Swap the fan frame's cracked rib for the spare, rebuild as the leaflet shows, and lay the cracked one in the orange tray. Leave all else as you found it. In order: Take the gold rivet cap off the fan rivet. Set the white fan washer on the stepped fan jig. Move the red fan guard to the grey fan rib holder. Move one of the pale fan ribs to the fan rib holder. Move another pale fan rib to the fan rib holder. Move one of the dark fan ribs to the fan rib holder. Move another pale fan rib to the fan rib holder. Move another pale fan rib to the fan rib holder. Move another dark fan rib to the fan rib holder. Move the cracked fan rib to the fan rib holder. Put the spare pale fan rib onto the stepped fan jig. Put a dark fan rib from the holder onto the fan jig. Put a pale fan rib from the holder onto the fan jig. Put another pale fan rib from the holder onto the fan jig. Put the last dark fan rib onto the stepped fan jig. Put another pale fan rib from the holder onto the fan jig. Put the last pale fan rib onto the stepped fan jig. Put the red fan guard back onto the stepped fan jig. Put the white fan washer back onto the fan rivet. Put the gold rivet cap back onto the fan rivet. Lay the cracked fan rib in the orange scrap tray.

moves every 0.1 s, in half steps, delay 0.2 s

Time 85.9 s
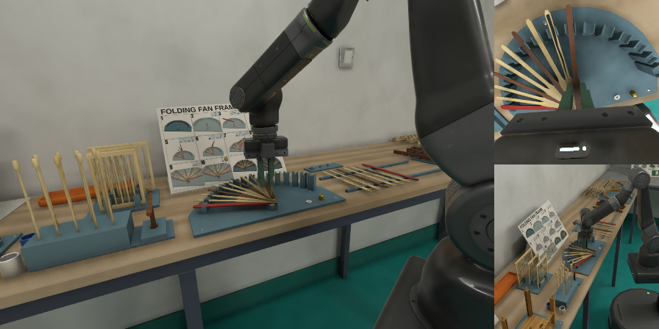C516 R516556400500600500600500510013e558438343

R523458507500496500500
R545466513500494500500
R574480519500492500500
R597492526501488498500
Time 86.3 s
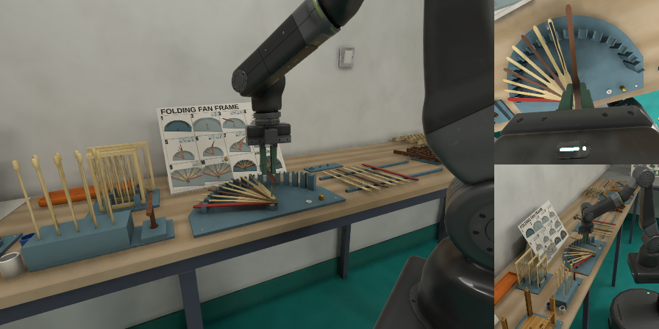C516 R519548401500600500599500512013e563436339

R607500530501486498500
R608500529500488500500
R608500529500488500500
R608500529501488498500
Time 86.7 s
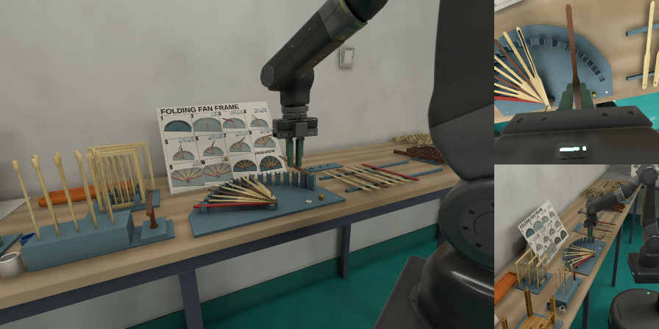C516 R539546407499600500598501520013e571434338

R605512529500488497500
R599526526500488497500
R582550525500490497500
R562566517501492498500
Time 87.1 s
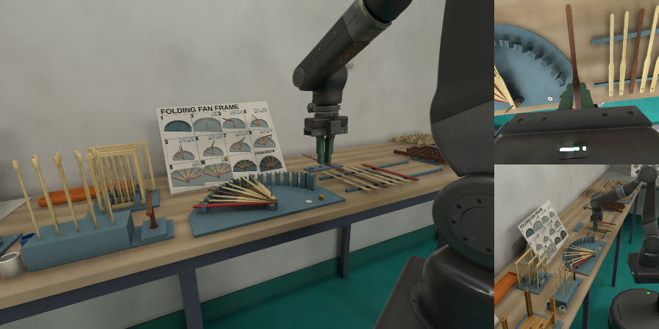C516 R562548413499600500596501529013e577434339

R540568512501494498500
R524558506
R510542501
R501526498
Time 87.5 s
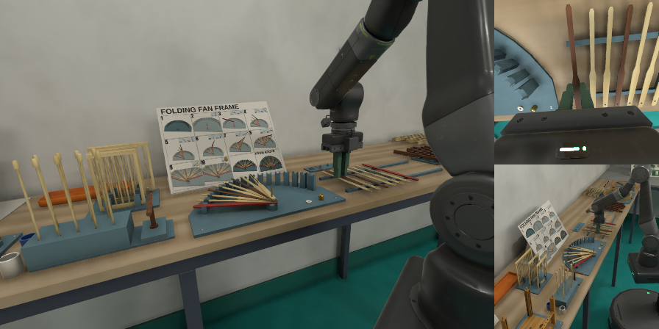C516 R574561417500600500594500534013e577436350

hold
R500502500500500500510
R501500498500500500508
hold
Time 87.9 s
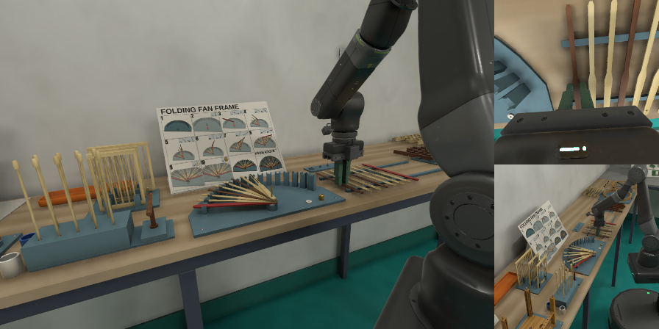C516 R575566417500600500594500534013e576438355

hold
R498498499
hold
hold
hold
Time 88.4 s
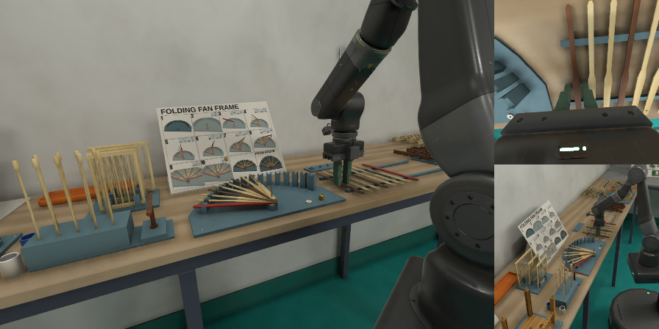C516 R575566417500600500594500534021e576438355

R498486499
R497470497
R484446494
R467428489
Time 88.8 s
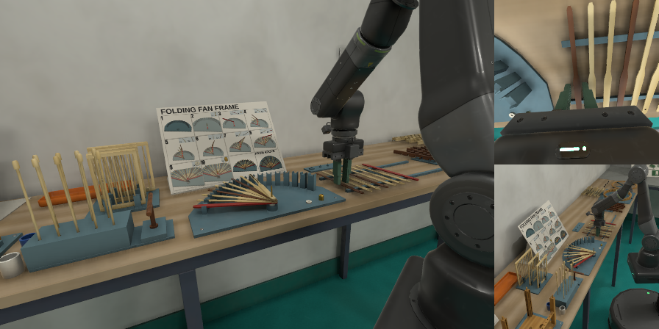C516 R574564417500600500594500534021e576438354

R444424482500502500500
R423434478
R406460473500504500500
R395484471
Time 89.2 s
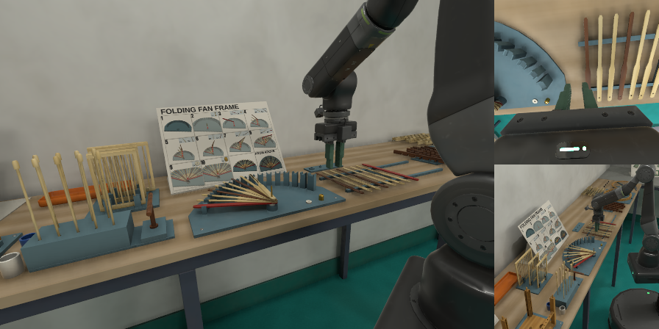C516 R565549414500600500594500533021e578435343

R392498469500504500500
R392502469
R393502470500504503500
R392502471500504503500
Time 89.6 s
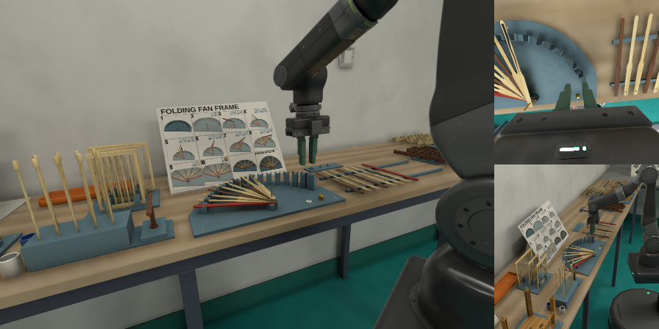C516 R543546408501600501595499530021e574434338

R398504471499504502500
R406510473
R432526480500502503500
R460542488
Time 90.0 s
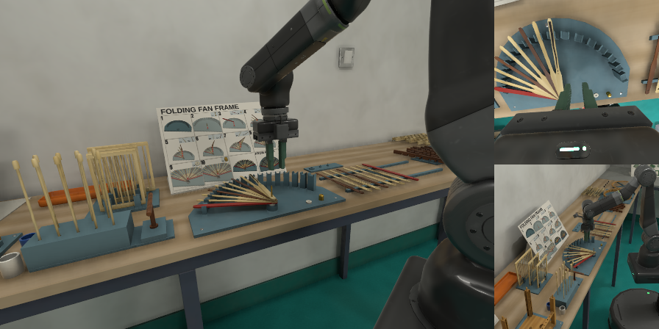C516 R521546402501600501596499528021e566435339

R483538495
R496526499
hold
R503502500500500500500
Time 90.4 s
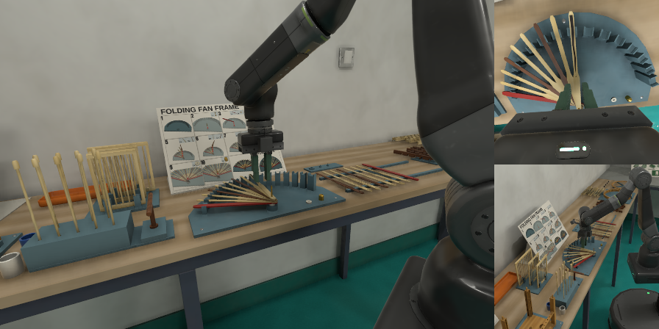C516 R513553400500600501596500527021e559438341

hold
R501500498
hold
hold
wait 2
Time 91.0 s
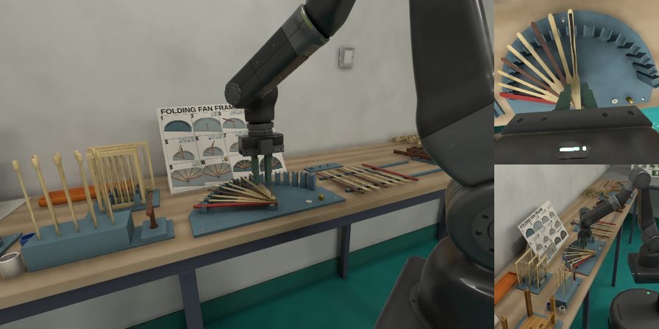C516 R513555400500600501596500527021e558438342

R501506498500502500500
R501514498
R500516497
R500512497
R501508498
hold
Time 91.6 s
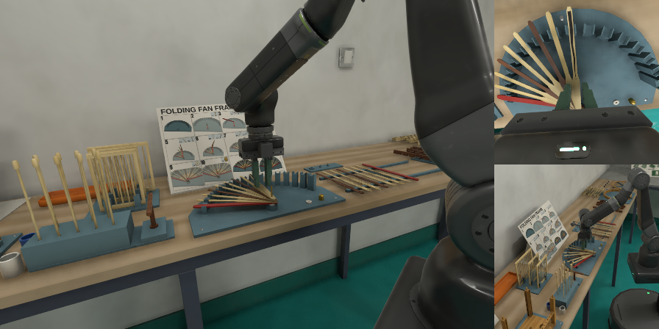C516 R513557399500600501596500526021e557439343

hold
R501500498500502500488
hold
hold
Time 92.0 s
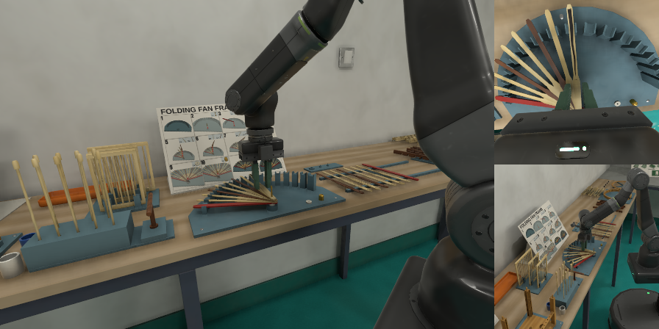C516 R513558399500600501596500526021e556439343

hold
hold
hold
hold
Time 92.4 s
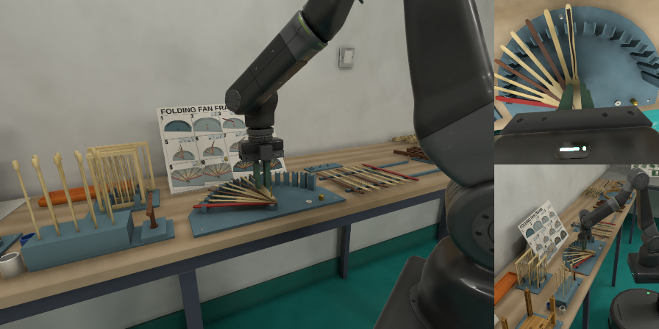C516 R513558399500600501597500526013e556439343

R501500498500500500496
R501500498500500500504
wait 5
R503488500
R502476501
R502462501
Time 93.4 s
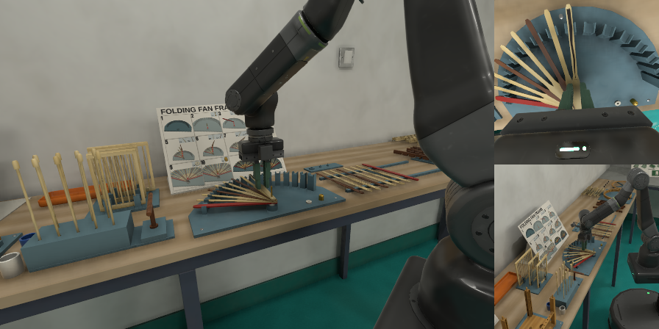C516 R513558399500600501597500526013e556439343

R504454501
R519454503
R539464510
R567478521500498500500
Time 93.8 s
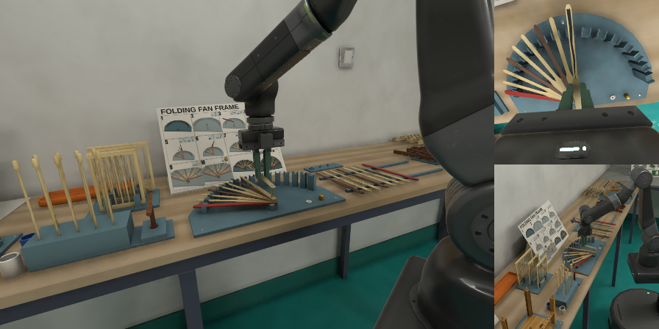C516 R514550400500600501597500526013e560437341

R592492528
R605498532500498500500
R607500533
R605500532501498498500
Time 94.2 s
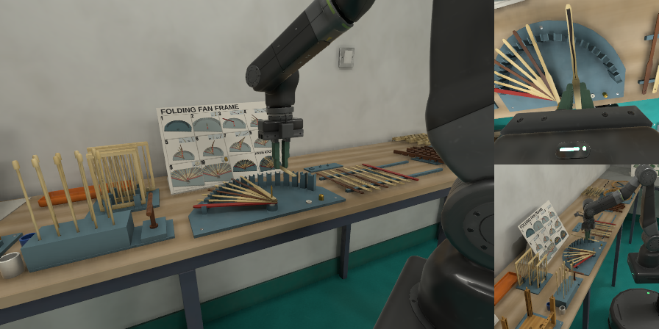C516 R529546405499600500596501527013e567435339

R605500532
R607502533500498497500
R607506533500498497500
R604510533501498498500
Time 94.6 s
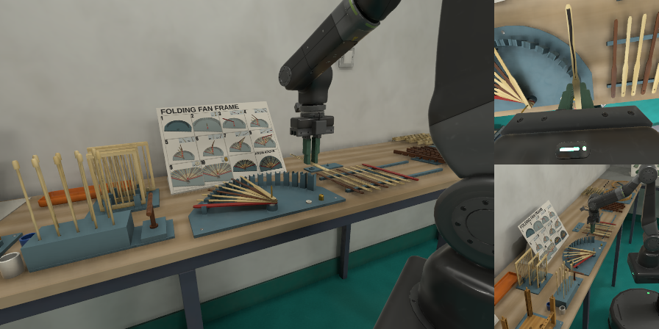C516 R552546412499600500596501528013e574434339

R604512533501498498500
R604514533501496498500
R604518533
R603522532
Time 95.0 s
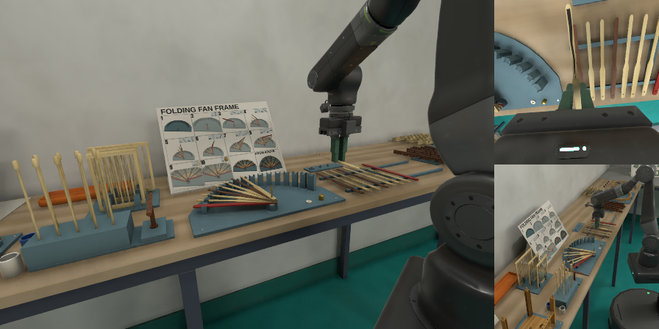C516 R575548419499600500595501530013e579435344

R603522532500498497500
R604522533
R604522533501498498500
R603522532501498498500
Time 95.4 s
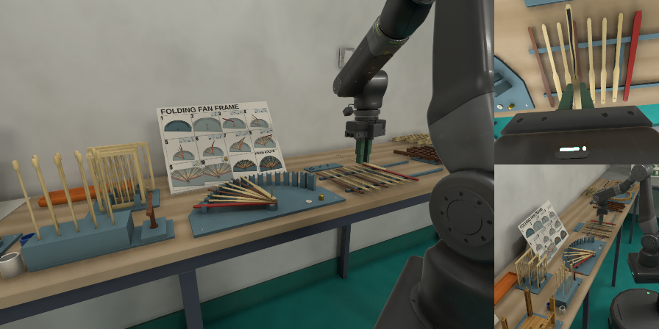C516 R597553426499600500595501532013e584437353

R601522530
R598522531500498497500
R590522528
R569526521500498500500
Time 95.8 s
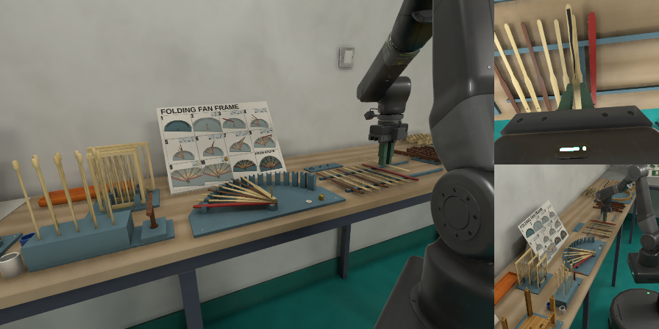C516 R619558433500600500595500533013e592441363

R546530514
R523528507
R507520501501500498500
hold
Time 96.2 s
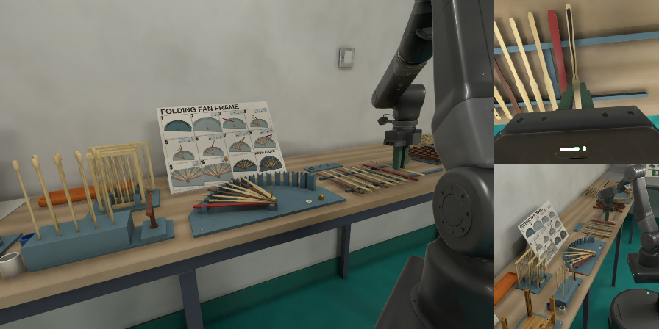C516 R632564438499600500594501534013e600447372

R498502499501500498510
R498500499500500500508
hold
hold
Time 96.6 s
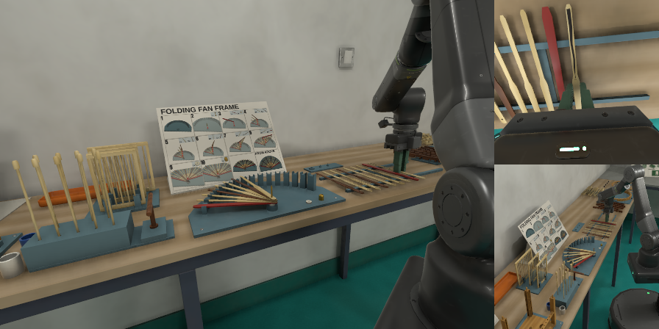C516 R632566438500600500594500534013e600448374

hold
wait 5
R497498497
hold
hold
